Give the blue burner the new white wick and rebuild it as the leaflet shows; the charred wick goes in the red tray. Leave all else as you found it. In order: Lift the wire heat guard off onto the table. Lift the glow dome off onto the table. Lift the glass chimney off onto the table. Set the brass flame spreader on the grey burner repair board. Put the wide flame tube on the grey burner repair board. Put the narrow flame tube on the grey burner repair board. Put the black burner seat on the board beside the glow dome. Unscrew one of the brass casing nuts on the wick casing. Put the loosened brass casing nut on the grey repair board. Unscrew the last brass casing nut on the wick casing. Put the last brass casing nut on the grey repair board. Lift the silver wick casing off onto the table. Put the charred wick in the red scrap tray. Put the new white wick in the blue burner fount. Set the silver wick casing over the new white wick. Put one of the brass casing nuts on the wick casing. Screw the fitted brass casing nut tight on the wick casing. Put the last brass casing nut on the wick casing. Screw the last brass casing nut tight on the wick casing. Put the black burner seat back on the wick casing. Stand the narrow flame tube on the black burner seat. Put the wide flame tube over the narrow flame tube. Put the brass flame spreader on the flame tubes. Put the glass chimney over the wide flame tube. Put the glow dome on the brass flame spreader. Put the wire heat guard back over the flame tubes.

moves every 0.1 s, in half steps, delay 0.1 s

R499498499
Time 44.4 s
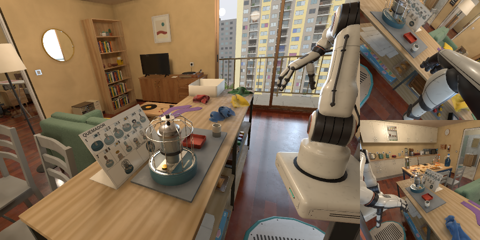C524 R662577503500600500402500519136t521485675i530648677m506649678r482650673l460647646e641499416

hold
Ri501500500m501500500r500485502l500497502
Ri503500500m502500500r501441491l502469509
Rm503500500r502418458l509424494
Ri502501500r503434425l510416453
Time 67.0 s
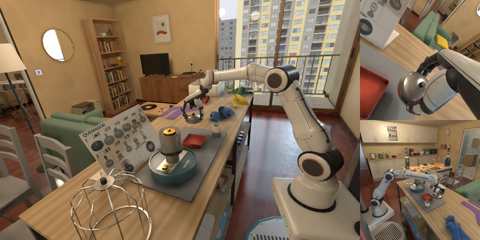C524 R514623535500600498414501551089t522508677i533617678m509619678r485560580l469559572e599549437

R530548589503522500500
R530550586504522501500
R530552583504520501500
R525554568503516500500
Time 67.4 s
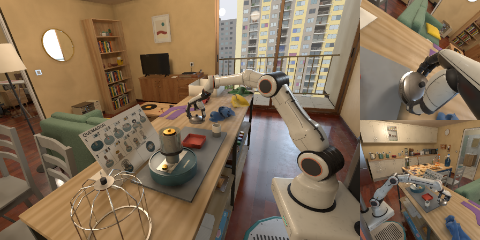C524 R521634554500600498423501564089t522508677i533617678m509619678r485560580l469559572e597558449

R515552549503512500500
R507542522
R503530506
R500514497
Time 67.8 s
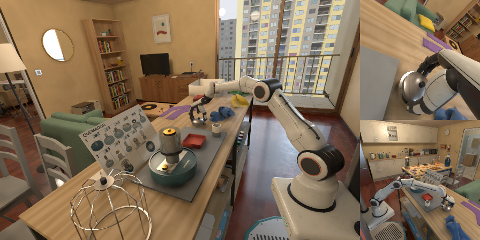C524 R524645564500600498428501569089t522508677i533617678m509619678r485560580l469559572e596563454

R498504496503500500500
hold
R500502497
Rt501511500i500495500m500493499r500501499
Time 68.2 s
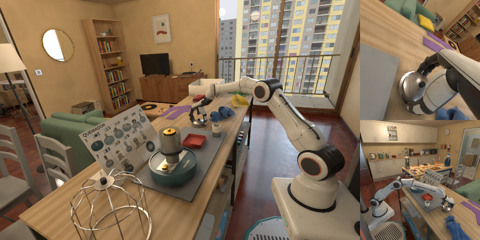C524 R524646564500600500428500569089t521507677i534617678m509619678r485560580l469559572e596563453

R503500497t500504500i500498500m500498500
R504498496t500499500i500501500m500501500r500499500
Rt500499500i500501500m500502500r500499500
Rt500498500i500502500m500502500
Rt500498500i500502500m500503500
R501494499t500494500i500507500m500507500r500500502l500499502
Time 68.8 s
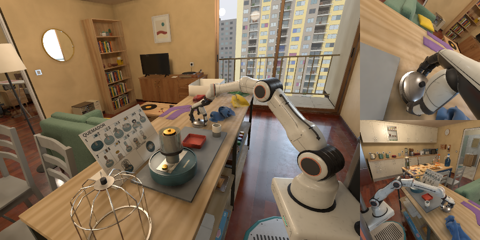C524 R524646563500600500428500569093t521506677i534619678m509621678r486559580l469559572e596563453

R501476499t500489500i500515500m500513500r500499505
R501456499t500486500i500518500m500516500l501497507
R501436499t500491500r500498509l501499504
R500428494t500498500r500499507l501498507
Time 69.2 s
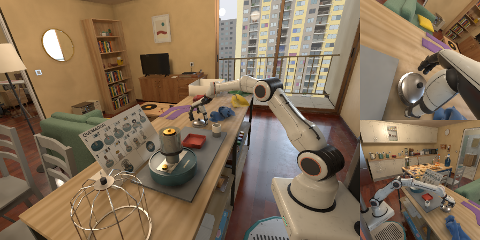C524 R524640564500600500428500569126t521491677i534638678m509638679r486558585l469557577e597561452

R495430479500496500500t500503500r500499506l501499506
R488440457500490500500r500500503l501498504
R478450429500484500500r500500502l501500502
R471454409500480500500
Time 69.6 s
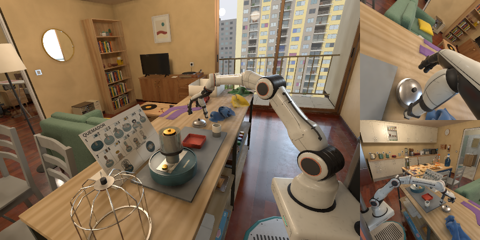C524 R522626557500600500425500566126t521493677i534640678m509640678r486557593l470555584e598555446

R467456400499478499500r500500501
R467458397499476499500
R465462396497476500500
R467460397497476500500
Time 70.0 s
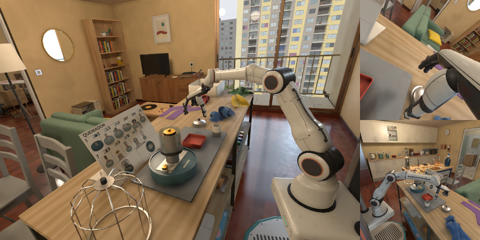C524 R515618536500600501415499552126t521493677i534640678m509640678r486557594l470555584e600546433

R466460397497476500500
R468462395497476500500
R466462397497476500500
R466462397497476500500
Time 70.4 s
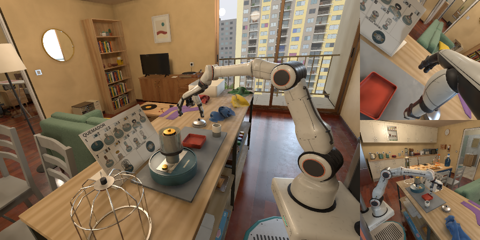C524 R507610514500600501407499536126t521493677i534640678m509640678r486557594l470555584e603540423

R466460397497476500500
R466462397496478499500
R466462397497478500500
R466462397497476500500
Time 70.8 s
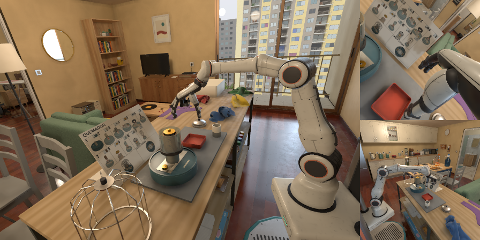C524 R500602492500600501402500520126t521493677i534640678m509640678r486557594l470555584e605537414

R466460397497476500500
R465462398497476500500
R468464398499476499500
R468466398499476499500
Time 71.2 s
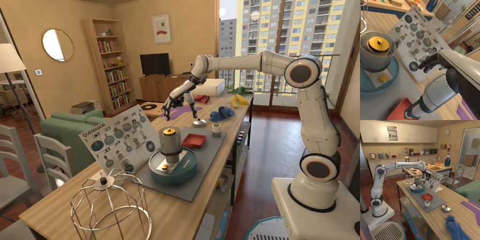C524 R492594470500600501400500502126t521493677i534640678m509640678r486557594l470555584e605536409

R465470396497476500500
R465478396497476500500
R467488397497476500500
R468492407499478501500
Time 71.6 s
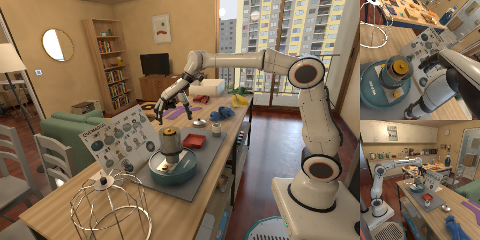C524 R485589450501600501401501486126t521493677i534640678m509640678r486557594l470555584e604536406

R475496426497484503500
R485500451496490502500
R493500478497494500500
hold
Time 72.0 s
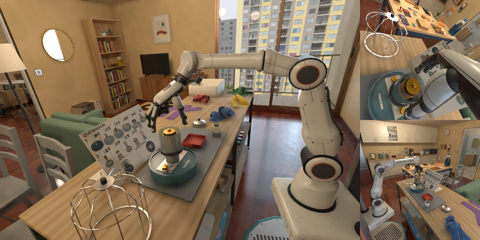C524 R479588434500600501404501473126t521493677i534640678m509640678r486557594l470555584e602536404

hold
hold
R503512500t500504500i500495500m500496500
R501526501
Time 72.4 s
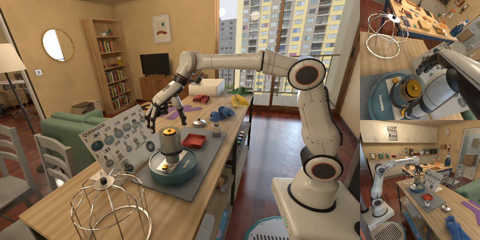C524 R479588433500600500404500472126t521493677i534640678m509640678r486557594l470555584e602536404

R501536501t500504500i500495500m500496500
R501540501t500504500i500495500m500496500
R503536500i500495500m500496500
R503526500t500503500i500495500m500496500
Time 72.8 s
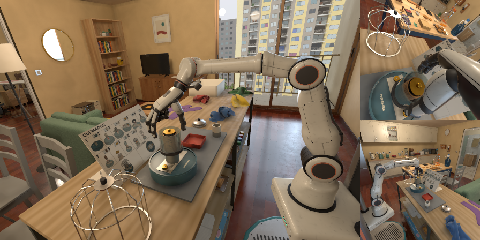C524 R479597434501600500404501472112t521499677i534632678m509634678r486557594l470556584e602536404

R503512500t500503500i500495500m500496500
Rt500503500i500495500m500496500
Rt500503500i500495500m500496500
Rt500503500i500495500m500495500
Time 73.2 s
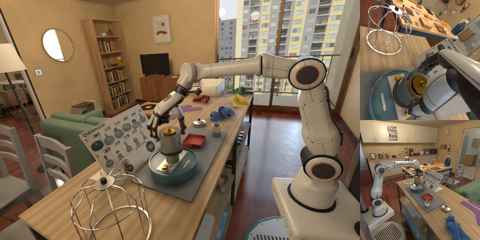C524 R479599434500600500404500472102t521503677i534625678m508629678r486557594l470555584e603536404

Rt500503500i500495500m501495500
Rt500498500i499500500m501495500
Ri500501500m500495500
Rt500499500i500499500m500500499
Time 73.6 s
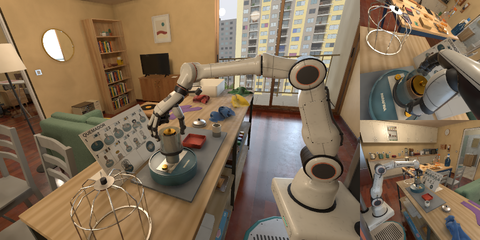C524 R479599434500600500404500472098t521503677i533623678m509623678r486557594l470555584e603536404

Rt500507500i500496500m500498499r500500499l500500499
Rt500513500i500493500m500496499r500500496l500500496
Rt500516500i499492500m500493499r500500496l501501496
Rr500500496l501501496
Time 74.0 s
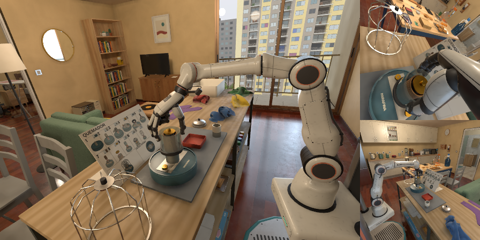C524 R479599434500600500404500472095t521506677i534622678m509622678r486557590l470556581e603536404

R503496500t501515500i499490500m500491499r500500496l501501496
R503480500r500500496
R501458501r500501496l500501497
R501428501i500492500r500501496l500501497
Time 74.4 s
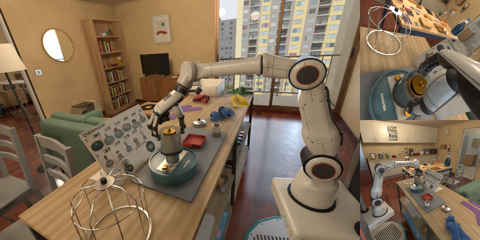C524 R479595434500600500404500472094t521505677i534621678m509621678r486557585l470557577e603536404

R501406499
R502392491500504500500t501516500r499501497l500501497
R506394481500506500500
R508416464500512500500r500502498l500501498
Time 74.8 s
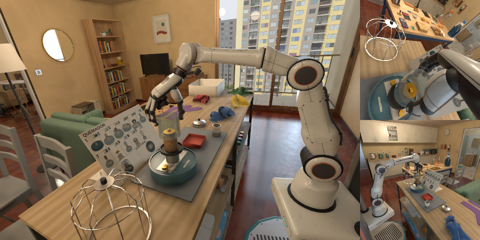C524 R479574432500600500403500475094t521505677i534621678m509621678r486558581l469559573e601536404

R509446446500518500500
R512478424500524500500r500502499
R516504414500528500500
R516530414500526500500
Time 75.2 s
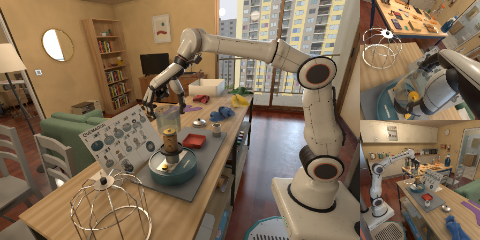C524 R481569417500600500400500492094t521505677i534621678m509621678r486560580l469559572e609534397

R514550421501524501500
R512566427500522503500
R512574430499522501500
R512580430500522500500
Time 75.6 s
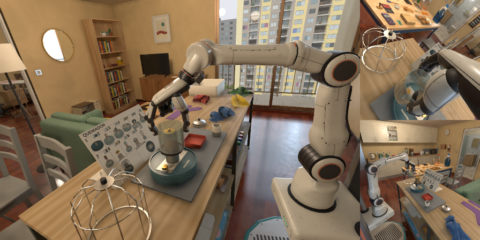C524 R483581403500600500400500508094t521505677i534621678m509621678r486560580l469559572e617532394

R512582430500522500500
R512582430499522501500
R512582430499522501500
R514580431500522500500
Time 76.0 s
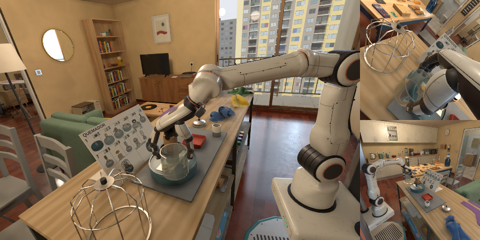C524 R485601386499600500404499527094t521505677i534621678m509621678r486560580l469559572e622532392

R514582431500524500500
R511582431499522499500
R510582436499520499500
R509580449499516499500
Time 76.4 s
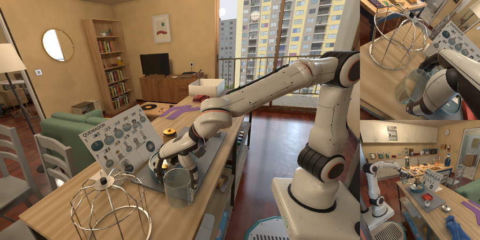C524 R487620371500600501410500543094t521505677i534621678m509621678r486560580l469559572e616532390

R508576461497512500500
R505556480
R504536496500502500500
R503514503
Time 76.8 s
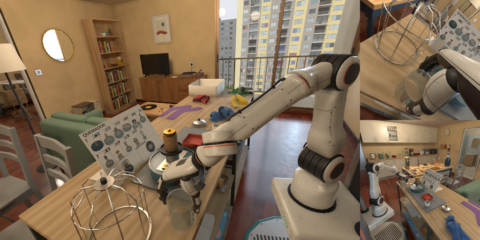C524 R488632365500600500412500548094t521505677i534621678m509621678r486560580l469559572e612533387

R501502501
hold
Rt502516501i498492500r499501499
R501502501t502512501i499494500m500494500
R503500500t501504500i500498500m500498500r500500499
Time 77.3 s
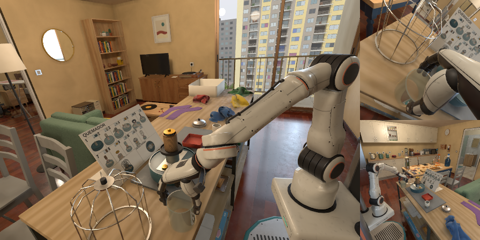C524 R488633365500600500412500548095t521505677i534621678m509621678r486561580l469559572e611533387

R504498498t500499500i501500500m500501500r501499500
Rt500499500i500501500m500501500
R503498500t500498500i500502500m500502500
Rt500498500i500502500m500502500
R501494501t500495500i500507500m500507500r500500502l500499502
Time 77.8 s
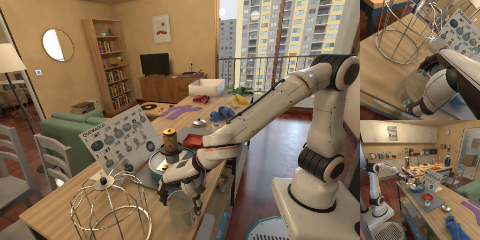C524 R488633365500600500412500548100t521502677i534623678m509624678r487560580l469559572e611533387

R501478501t500494500i500510500m500510500r499499505
R501460501t500498500l500499506
R501454501r500498509l502496506
R501460501l501498507
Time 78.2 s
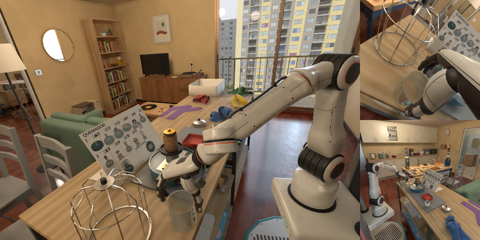C524 R488628365500600500412500548114t521498677i534633678m509634678r486559585l469557577e612533387

R503476503t500501500r500499507l501499506
hold
R500498503
Rl500500501
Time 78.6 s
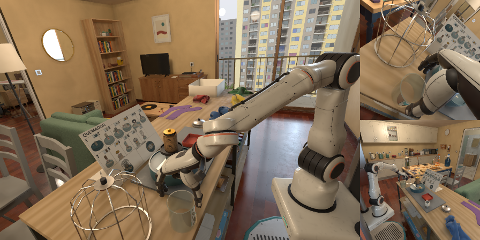C524 R489624365500600500412500548113t521499677i534633678m509634678r486557593l470555584e614533388

hold
hold
R501490517500496500500t500506500i499495500m500494500
R496478537500490500500t500512500i499489500m500489500
R493464561499482501500t500512500i500488500m500488500
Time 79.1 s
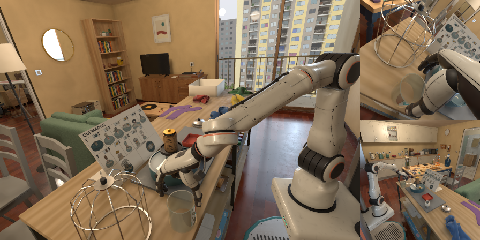C524 R488623367500600500411500546106t521503677i534630678m509630678r486557594l469555584e615533389

R490454580499474501500t500512500i500488500m500488500
R488446594500470500500t500511500i500489500m500489500
R488444597500470500500t500502500i500499500m500499500
R488444597499470501500t501506500i500497500m500497500r500500497l501501498
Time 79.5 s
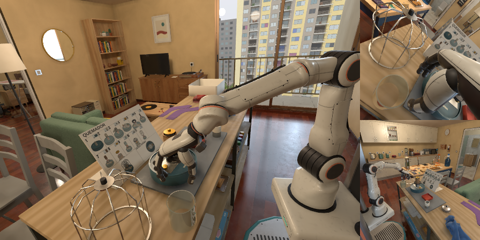C524 R486613385501600500404500528075t521518677i533614678m509615678r486557594l469555584e620532392

R489446595500470503500t500502500m500497500r500500501l501500500
R489446595501470501500i500498500m500498500r500500501
R489446595500470500500t500508499i500495499m500495499r500500498l500500498
R488446597500470500500t500501500i500499500m500499500r499500500l500500501
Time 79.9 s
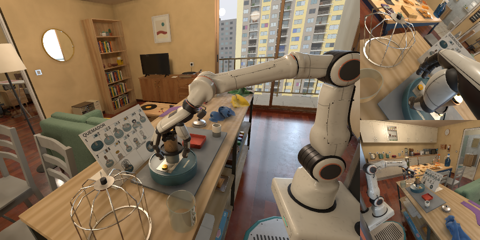C524 R483601405500600500400500505071t521520677i534613678m509613678r486557594l470555584e618532394

R488446597500470500500r500500501l500500501
R488448591501470499500
R489452587501472499500
R492464568500478500500t500499500
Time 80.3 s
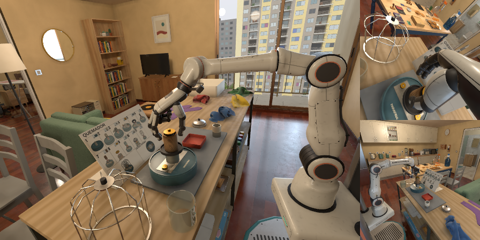C524 R480589425500600500402500482069t521522677i534612678m509612678r486557594l470555584e606534401

R497476545500486500500
R498488520
R500496506
hold
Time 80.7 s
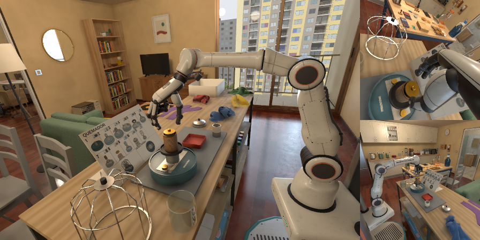C524 R479585434500600499404500473069t521521677i534612678m509612678r486557594l470555584e602536404

hold
hold
R503510500t500502500i500498500m500498500
R503522500500498500500t500505500i500495500m500495500
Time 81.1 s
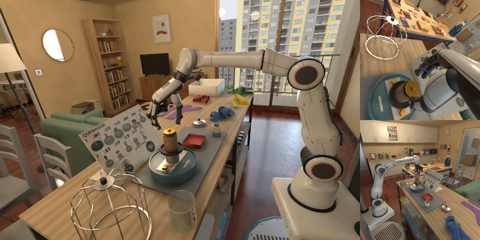C524 R479585434500600500404500473069t521521677i534612678m509612678r486557594l470555584e602536404

R503534500i500495500m500495500
R503538500t500504500i500495500m500495500
R503532500t500504500i500495500m500495500
R503522500t500504500i500495500m500495500
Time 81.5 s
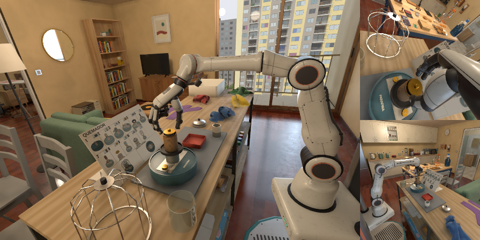C524 R479593434500600500404500472058t521526677i534605678m509605678r486557594l470555584e602536404

R503510500t500504500i500495500m500495500
Rt500499500i500499500m499500500
Rt500505499i500498499m500498499r500500499l500500499
Rt500506499i500498499r500500496l500501497
Rt500507499i500497499m500497499l501500496
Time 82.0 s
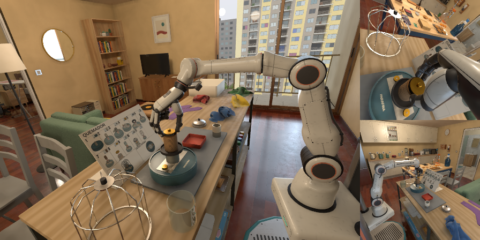C524 R479595434500600500404500472052t521529676i534602678m509602678r486557593l469556584e603536404

Rr500500496l501501496
Rr500501497
hold
hold
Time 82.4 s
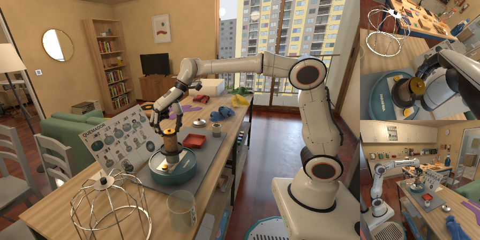C524 R479595434500600500404500472050t521530676i534601677m509602677r486558588l470557579e603536404

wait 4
R500502500
hold
hold
R503502500
hold
hold
hold
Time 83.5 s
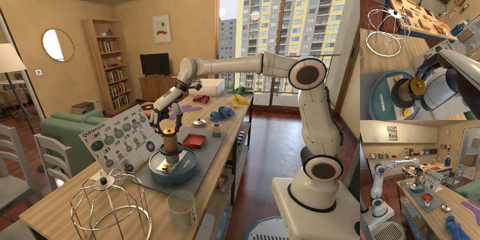C524 R479594434500600500404500472049t521530676i534601677m509601677r486558588l470557579e602536404

R503500500
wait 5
Rt500502500m500499500
R501504499t499500500i500500501m500499500
Rt500499500i500501500m500501500
Rt500498500i500502500m500502500
Rt500498500i500503500m500503500
R501500501t500497500i500503500m500504500
R501490501t501492500i500508500m500508500r500500502l500499502
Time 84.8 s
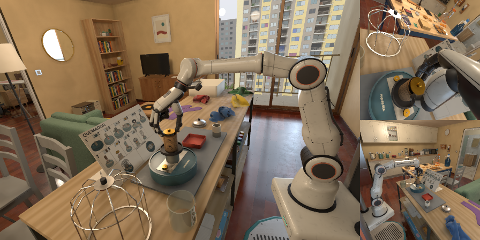C524 R479595434500600500404500472054t521528676i534603678m509604677r486558588l470557579e602536404

R503476500t501491500r500500503
R503464500t500494500i500505500l500499503
R503460500t500499500i500502500m500502500r499500503
R500466500l500500503
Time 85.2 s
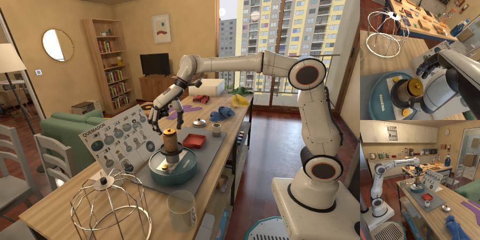C524 R479589434500600500404500472070t521519676i534611678m509611677r486558591l470556582e602536404

R501474499r500499502
R503486500r500499502
Rr500500501
Ri500501500l501500500
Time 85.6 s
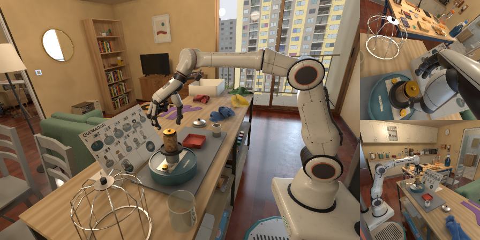C524 R479585434500600500404500472070t521520676i534611678m509612677r486557594l469556584e602536404

hold
Rt500503500i500497500m500498500
R500508500t500505500i500495500m500496500
R500522500
R501534499t500504500i500496500m500496500
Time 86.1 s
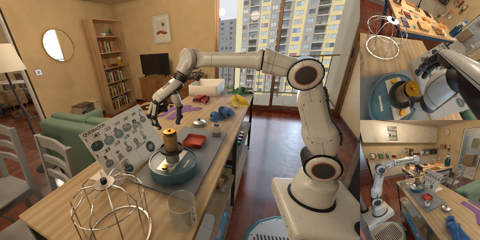C524 R479587434500600500404500472064t521524676i534608678m509609677r486557594l470556584e602536404

R503538500t500503500i500496500m500496500
R503532500t500503500i500496500m500496500
R503524500t500503500i500496500m500496500
R503510500t500503500i500496500m500496500
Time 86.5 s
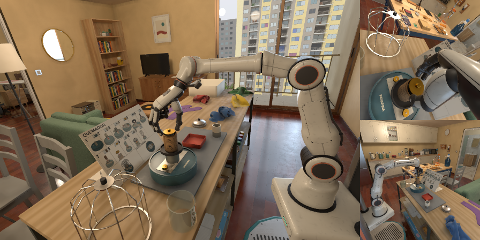C524 R479594434500600500404500472055t522527676i534603678m509604677r486557594l470556584e602536404

Rt500499500i500496500m500496500
Rt500501500i499500500m500501500
Rt500506500i499499500m500499500r500500498l500500498
Rr500500496l500500496
Rr500500496
